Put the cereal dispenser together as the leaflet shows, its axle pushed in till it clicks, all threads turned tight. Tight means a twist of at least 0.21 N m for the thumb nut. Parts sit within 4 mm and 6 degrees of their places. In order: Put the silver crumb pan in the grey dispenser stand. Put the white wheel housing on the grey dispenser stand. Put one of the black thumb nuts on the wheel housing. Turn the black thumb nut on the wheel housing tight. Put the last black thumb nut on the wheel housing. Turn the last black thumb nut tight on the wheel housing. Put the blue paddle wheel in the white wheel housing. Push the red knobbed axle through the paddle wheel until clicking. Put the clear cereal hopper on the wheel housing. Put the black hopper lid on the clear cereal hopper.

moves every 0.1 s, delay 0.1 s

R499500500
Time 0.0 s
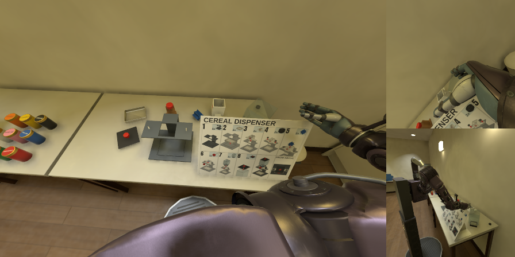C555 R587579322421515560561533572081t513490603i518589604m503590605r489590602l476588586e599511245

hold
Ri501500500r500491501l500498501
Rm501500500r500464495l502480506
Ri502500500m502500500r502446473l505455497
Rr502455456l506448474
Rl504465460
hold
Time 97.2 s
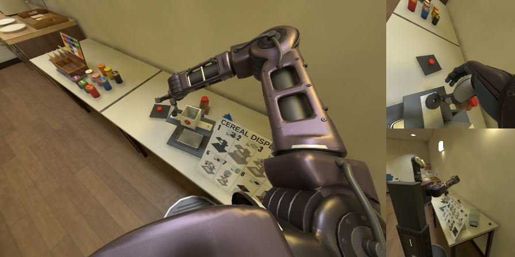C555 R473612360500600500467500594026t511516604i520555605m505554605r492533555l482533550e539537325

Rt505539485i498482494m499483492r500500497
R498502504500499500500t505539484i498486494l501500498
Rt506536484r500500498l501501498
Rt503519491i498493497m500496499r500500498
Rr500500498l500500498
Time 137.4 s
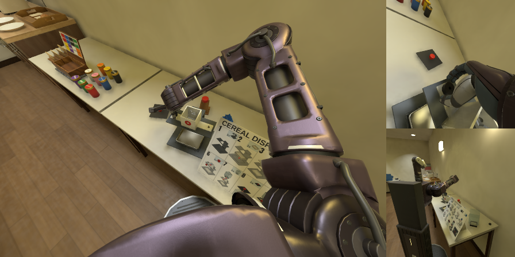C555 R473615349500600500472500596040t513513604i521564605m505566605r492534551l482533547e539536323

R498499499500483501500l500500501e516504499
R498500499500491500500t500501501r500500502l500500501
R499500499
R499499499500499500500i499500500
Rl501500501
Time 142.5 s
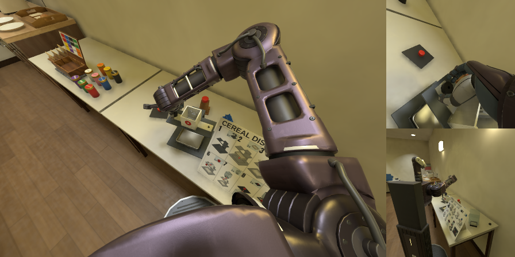C555 R474615349501600500500500600048t511504604i520564605m505564605r491534555l482533548e532536323

R500500500500470500500t500508501l500500501
R499499499500471500500t504514501e529510500
R499499499500476500500t504511501
R500500499500483500500l501500501
R500499499500491500500
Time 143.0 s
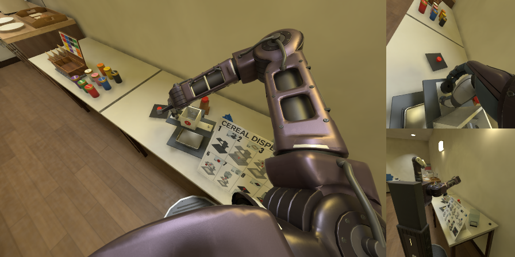C555 R474616349501600500456500590038t512513604i520564605m505564605r491534556l482533549e543538323

R499499499500497500500
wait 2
Rl500499500
R499499498500500501500t500511500i500488500m500489500
R498500498
R498500498t500511500m500489500
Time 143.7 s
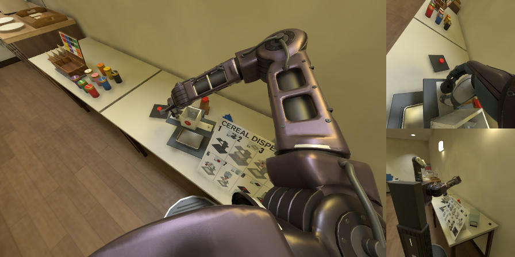C555 R474615349500600500454500589029t513518605i521559606m505559605r491533556l482533550e544538323

R498500498500498500500t501508498i499497499m500498499r500500499
Rt503522492i498491496m500493496r500500498l500501498
R499500499500500500500t505534484i497485494m500487493r500500497l501500498
Rt505535483i497483493m500486493
R498499499t505535483i497481493m499484493r500500498l501501498
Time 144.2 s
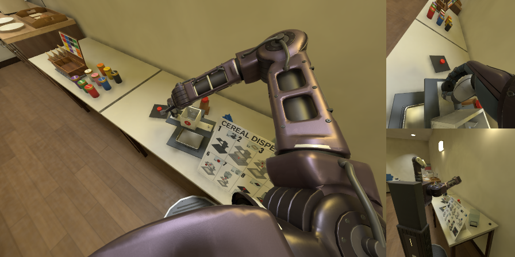C555 R474616349500600500453500588020t512523604i520556605m505555604r491533553l482533548e544538323

R498499499501504500500r500500498l501500498
R498499500501511500500i498480493r500500498
R498499500500517500500r500500498l500500498
R499499500500519500500
R499499500500519500500t509534484i498482493r500500498l500500498e486500501
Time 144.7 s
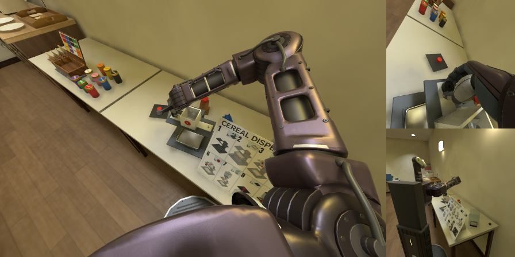C555 R473616349500600500468500595019t508524604i519555605m504555605r492533551l482533545e541540323

R499499500500519500500t511532485i498484494m501485493r500501498l500501498
R500499500500519500500t512531487m501486494
R500499500500519500500t513529487i497486495m500487494
R499499499500519500500t514528489i497487496r500501499l500501499e482498500
R499499499500519499500t516527490i497488496m499488495e479493499
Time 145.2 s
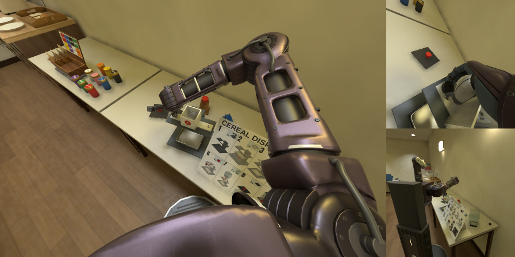C555 R473615349499600500500500600018t504524603i521553605m505555605r492534549l482534543e534540324

R500499499500515499500t518525490i497489496r500501499e482491498
R500499500501509499500t518525491m500488495r500501499
Rt516524491i497490497
R501499500500501500500t516525490r500501499
hold
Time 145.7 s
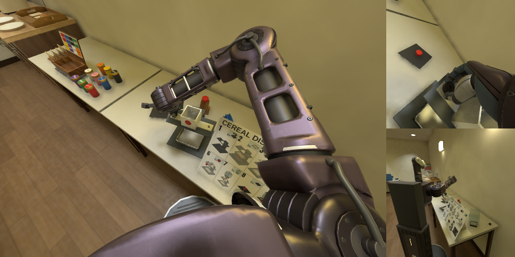C555 R473615349500600501516499599019t507523604i520553605m505556605r492535547l482535542e529537323

R500500499500500500500t516526489i498489496m500487494
hold
hold
hold
Rt516527489i496489496m499486494
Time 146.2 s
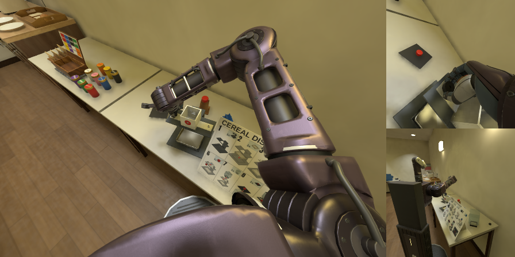C555 R473615349500600500515500599019t509523604i521553605m506556605r492536547l482535542e529537323

Rt511518495i498493498m499491497
R501499500500502500500t503504499i499498499m500498499e497496499
R502499500500503500500t500498500i501501500m500501500e497495499
Rt500497500i500504500m500504500e497496499
R501499499500498500500t501494500i500507500m500507500r500500501l500500501
R499499499500491500500t503492500i499511500m500508500r500500503l500499503
R499499499500482500500t504494500i499508500m500504500r500499503l501498503
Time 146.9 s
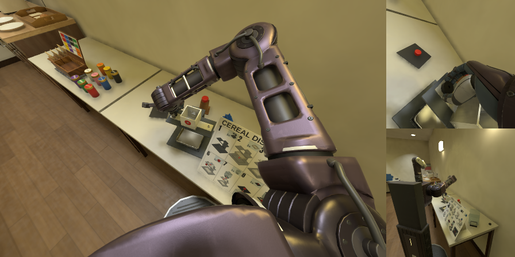C555 R474615349500600500514500599030t509518604i522558605m506561605r492536547l482535543e529535323

R500500499500472500500t503498500i499504500r500498506l500499503
R500500499500465500500i499500500r500499503
R500499499500463500500r500500503l500500502e534506499
R500498499500466500500r500500502
R500499499500473500500
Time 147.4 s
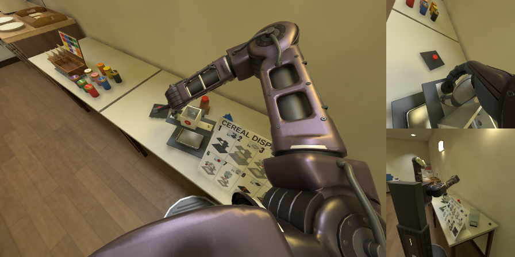C555 R474614349500600500462500592037t512514604i520564605m506564605r492534553l482534547e543536322

R499499499500481500500r500500502l500500501
R499499499500490500500l500500501
R499499499r500500501l500500501
Rl501499502
hold
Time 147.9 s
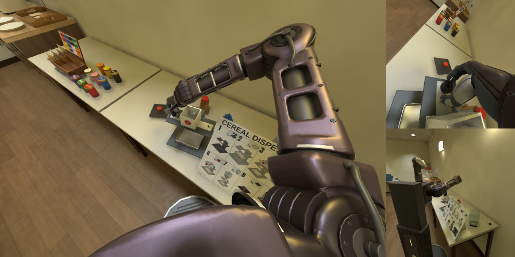C555 R474614349500600500441500581037t512514604i520564605m506564605r492534555l482533549e545536322

Rt501502500i500498500m500498500
R499500498t501512500i500488500m500488500l500500501
R498500498
Rt500506500i500494500m500495500
R498500499500498500500t501511497i499495498m499496498r500500499l500500499
R499500498500499500500t503526490i498489496m499490495r500500497l500500498
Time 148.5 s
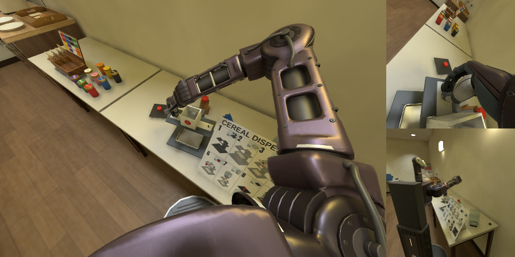C555 R473614349500600500440500580023t512521605i520556605m505556605r492534555l482533550e545536322

R499500499501501500500t505536483i497484493m499485492l501500498
Rl501500498
R498499499500500500500t505535483i497482493m500483492r500500498l501500498
R499499500500505500500r500500498
R499499500500512500500r500500498l500500498
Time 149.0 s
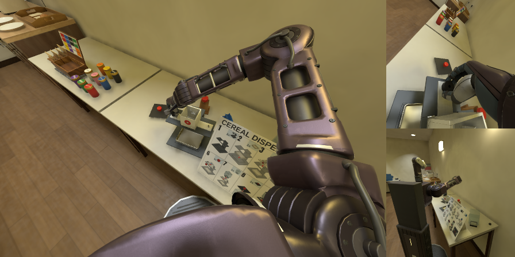C555 R473615349500600500443500582019t512523604i520555605m506555604r492534551l483533547e545536322

R498499499500517500500r500500498l500500498
R499499499500519500500
R499499500500520500500i497483494r499500498l500500498
R500499500501519500500t510534484i497485494m498483492r499501498l500501498
R500499500501519500500t512533485i497485495m498484493
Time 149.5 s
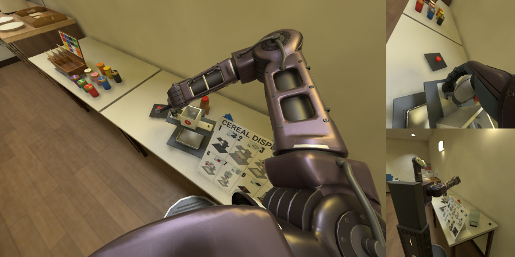C555 R473615349500600500471500596019t506523604i520554605m507556605r492534549l482533544e541539323

R500499500500519499500t513531486i498486495
R500499500500519499500t515530487i498487496r500501499l500501499e484500501
R500499499500520500500t516529488i498488496m497484493
R500499499500520500500t518528488i497490496r500501499e482497500
R499499499500519500500t518526489m498486494l500501500e480493499
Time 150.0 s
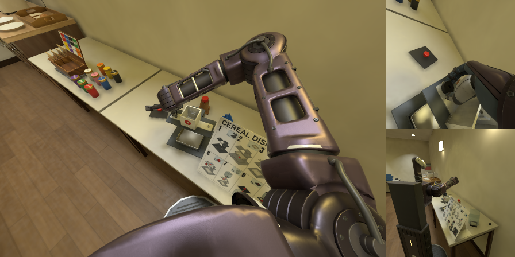C555 R473615349500600500505500600017t504524603i522553605m505554605r491535547l482534543e533540323

R498499499500514499500t519525490i496489496m499489495
Rt520525490
R499499499500502500500
Rt520527489i498487496e497497499
Rt519527488i498486495m500494497
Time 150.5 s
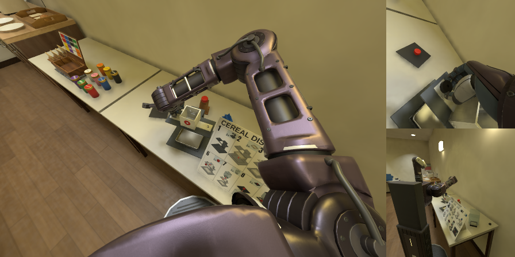C555 R474615349500600500517500599016t507524603i520555605m504550603r491536547l482535543e529538323

hold
R498500500500500500500i497485494m500494498
hold
hold
Ri496484494m500496498
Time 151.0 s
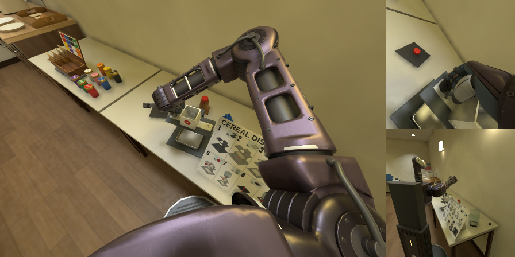C555 R475615349500600500517500599015t508525603i520555605m504549603r491536547l482535543e529537323

Rt512521493i497487496m500497499
R494499500t505507499i499496499m500499500
R493499500t500499500i501501500m500501500e493496499
R493499499t501497500i501503500m500503500e494496499
R494499499500498501500t502496500i501505500m500505500e497496499
R495499499500493501500t506491500i500510500m501512501r500500503l501498502e504499500
R496500499500486500500t506491500i499506500m501513501r500499503l501498503e510498500
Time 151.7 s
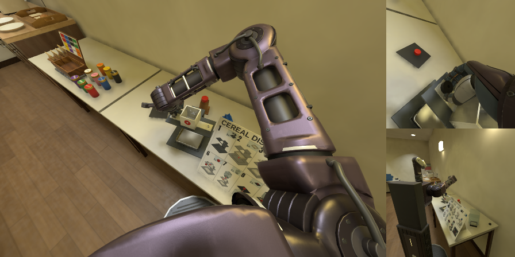C555 R473615349500600500516500599025t507520604i521559605m504555604r491536547l482535543e528536323

R498500498500478500500t506493501m502511501r500498506l500499504e516497500
R499499498500472500500t502499500m501504500r500499503l500499503
R499499498500469500500m501499500r500500503e526502500
R498499499500470500500t500502500m500498500r500500502l500500501
R498499499500475500500l500500501e520507500
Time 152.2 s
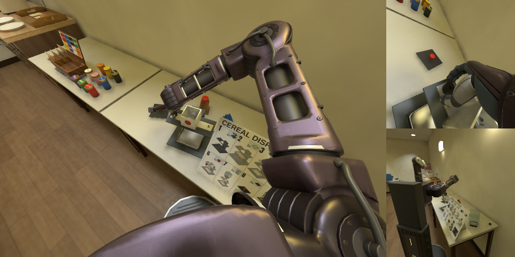C555 R473615349500600500472500596039t513514604i520564605m506565605r492534553l482533547e539536323

R498499499500482500500r500500502l500500501e517508500
R499500498500491500500l501500501
R499500499500497500500r500500501l501500501
Rl501500501
Rl500500501
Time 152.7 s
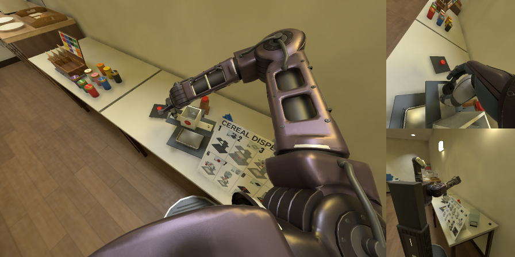C555 R472615349500600500452500588038t513514604i520564605m505564605r492534555l482533549e543538323

Rl500500501
hold
R500499498
hold
R500499499
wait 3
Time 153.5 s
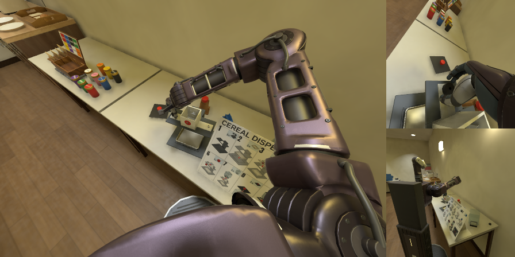C555 R472615349500600500452500588038t513514604i520564605m505564605r492534555l482533550e543538323

R501500499t500511500i500489500m500489500
R502500499500501500500
R503500499t500511500i500489500m500489500
R501500499500499500500t500506498i499500499m500500499
Rt501519493i498495497m499494496r500500498l500500498
R500500500500500500500t503531486i498488495m499487493
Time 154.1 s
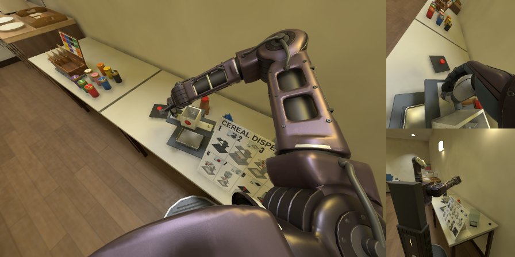C555 R473615349500600500452500588023t513521605i520556605m506557605r492534555l482533550e544538323

Rt503532485i498485495m499486493r500500497l501500498
Rt502533485i498483494m500483493l501501498
R500499501501504500500i497483494m500482493r500500498
R500499501501511500500r500500498l500500498
R500499500500517500500t502533484r500500498l500500498
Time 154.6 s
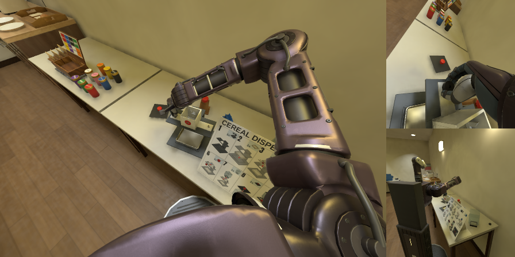C555 R473615349500600500456500590020t514523604i520554604m506556605r492534552l483534547e543539323

R501499500500519500500t502534484m498483492r500500498
R501499501500519500500
R501499501500519500500t505534484r500500498l500501498
R502499500500520500500e485501501
R502500500501520499500t509534484i499485495m498482491r500501498
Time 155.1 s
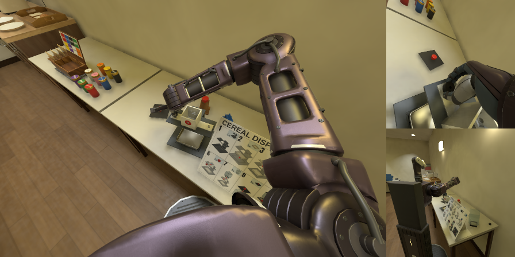C555 R473615349499600499486500599019t508523604i519553604m507557605r492534549l482534544e538540324

R503500500501520499500e483497500
R504499500500520500500t513533484i498487495m497480491l500501499e482494499
R503499500500516500500e483491498
R503499500t515531486i497489496m498481491r499501499
Rt516531486m502483492
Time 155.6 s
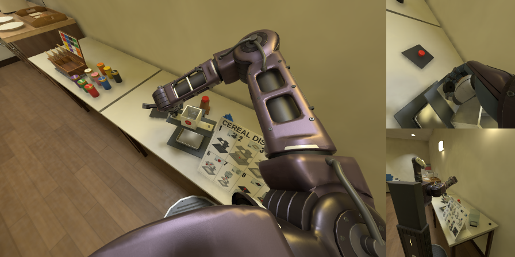C555 R473615349499600500515500599017t505524603i521552604m502556605r492535548l482535543e530538323

Rm502484492
Rt516530487m501484493
R500500499500500500500t516529487
Ri496488495m500485493
hold
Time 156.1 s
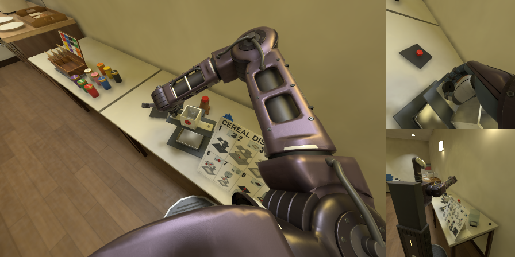C555 R473615349499600500515500599018t507524603i522553605m505556605r491536547l482535542e530538323

hold
R499500499500500500500t516530487
hold
R500499499t517530486
hold
Rt514530487
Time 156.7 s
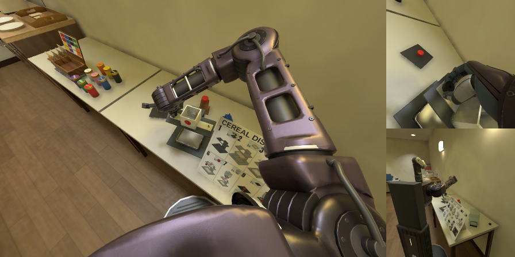C555 R473615349499600500513500599019t510523604i521553605m505556605r491536547l482535542e530538323

R500499499500502500500t508515496i498494498m500492497
R501499500500504499500t499500500i500501500m500500501e494496499
Rt500498500i500502500m500502500e492492498
R501499500500501499500t500496500i500504500m500504500
R500500499500500500500t502491499i500509500m500509499r500500501l500499502e497495499
R500500499500501500500t504492500i499510500m500506500r500499503l500499503
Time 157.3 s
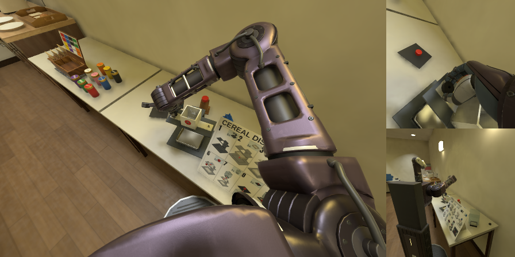C555 R474615349500600500516500599026t509519604i521557605m505559605r491536547l482535542e528535323

Rt503495500i499506500r501497504l501498505
Rt502499501r500499505l500499503
Rt501501500
Rr500500503l500500501
Rt500501500l501500501
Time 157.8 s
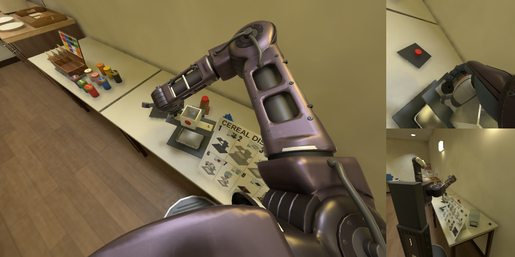C555 R474615349500600500517500599038t512514604i520564605m505564605r491534553l481533547e528535323

Rr500500502
Rl500500501
R499499499500498500500r500500502l500500501
R499499499500492500500r500500501l500500501
R499499499500484500500l500500501
R499499498500475500500
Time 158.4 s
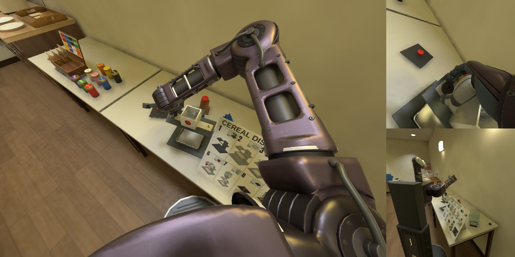C555 R474615349500600500506500600038t512514604i520564605m505564605r492534555l482533549e530535323

R499499498500468500500e529506501
R499499499501465501500l501500501
R500500499501466501500
R499500499500473500500e522508499
R499499499500482500500
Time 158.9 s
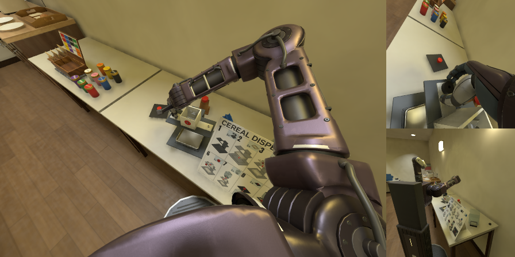C555 R473615349500600500452500588038t512514604i520564605m505564605r492534556l482533550e543537323

R499499499500490500500
hold
hold
Rt500501500m500499500
R500500499500501500500t500512500i500489500m500488500
R500500499500502500500
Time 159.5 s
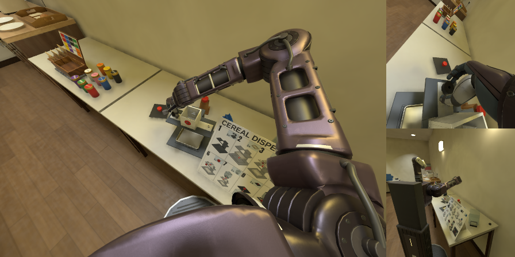C555 R473615349500600500445500583037t512515604i520564605m505564605r492534556l482533550e545538322

Ri499490500m500493500
R499500499500499500500t501507498i499500499m500499498r500500499l500500499
R499500499500499500500t503522492i498494497m500492495r500500498l500500498
R499500500500501500500t505534484i498487495m499485492
R499499500i498486495r500500497l500500498
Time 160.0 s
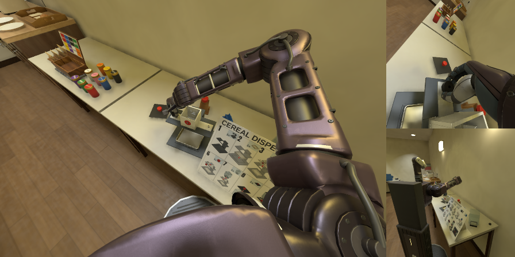C555 R473615349500600500445500584021t512523604i520556604m505556604r492534554l482533549e545538323

R499499500500499500500t504534484i498483495m499483493l501500498
Rr500500498
Rr500500498l501500498
R499498500501501500500t505534483r500500498l500500498
hold
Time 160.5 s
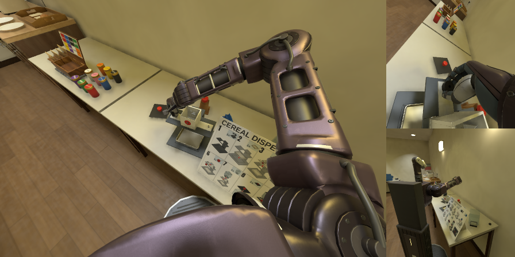C555 R473615349500600500445500583019t512523604i520555605m504555604r492534551l483533546e546538323

R498497501500501500500t504533485i498485495m501485493r500500498l500500498
R498496502t504531486i498486495r500500498
R497496503500501500500m500485494r500501498
R496496504501502500500t504530487i497488496m499487494l500501499
R496496506501502500500t503529488i497490496m499488495
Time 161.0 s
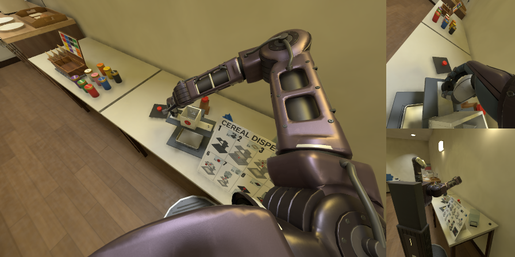C555 R473615349500600499446501584019t512522604i521554605m505554605r492534548l482533544e545538323

R495497507501502500500t503528489i498491497m500490496r500501499
R495497509501502500500t503528490i499493498m500492497l500501499
R494496510501503500500i499494498m500494497
R494497511501503500500t504529490i499496499m500496498r499501499
R493497512t504529490i499495498m500495497
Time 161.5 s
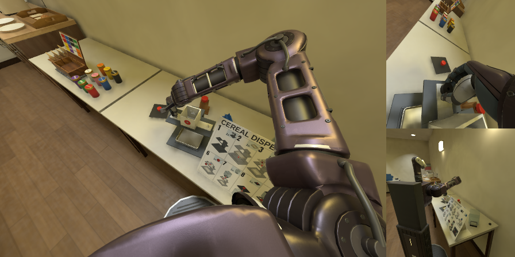C555 R472615352500600499449501586021t511517605i519551604m504550604r492535547l482535543e542539324

R493497512501502500500i499496498
R494497512501503501500t503529491r500501500
R494498512501503501500t503531489
R494497511t503533488i499496498m500496498
R495497509501502500500t503535487i500495498m500496498
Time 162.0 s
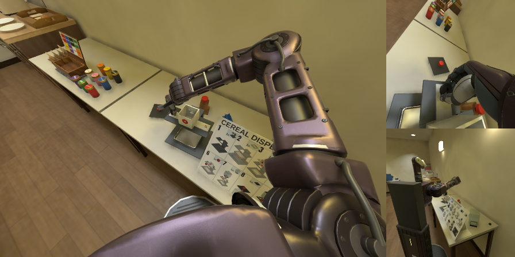C555 R471615355500600499453500588021t512516605i519550603m504548602r491536547l482535542e541539324

Rt503537486i499494498m500495498
Rt503538485i499492498m500493497
hold
Ri499492497
Rt503536486
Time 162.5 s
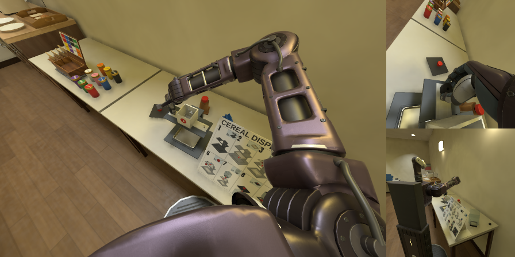C555 R470615355500600500454500589020t513517605i519551604m504550603r491536547l482535542e540539324

Rt502535486
R497498503t502534487i499493497m500493496
hold
hold
R496498504t501532488m500493497
R495497505500502500500e493497500
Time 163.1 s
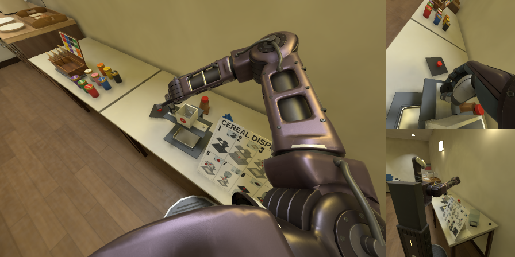C555 R470615356500600500454500589020t513518605i519551604m504550603r491536547l482535542e540539324

R494497507500503500500t501534487e492497500
R493497508500503500500e492497500
R492497509501503500500
R491497509501503500500
R491497509501503501500t504535488
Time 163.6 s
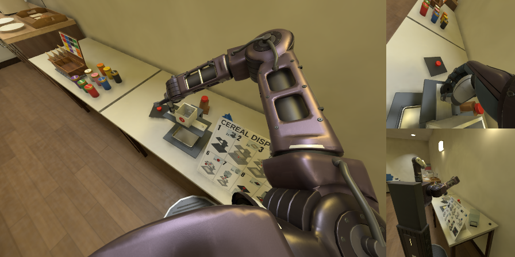C555 R469614358500600500459501591021t511516605i519549603m504549603r491536547l482535542e536539324

R490497510500503501500t505534488i500495498
R490497510500503501500t505534488
R490497510501503500500t505534489i500497499m500496498
R490498510501503500500t505533490i500499500
R490498509501503500500t505533490
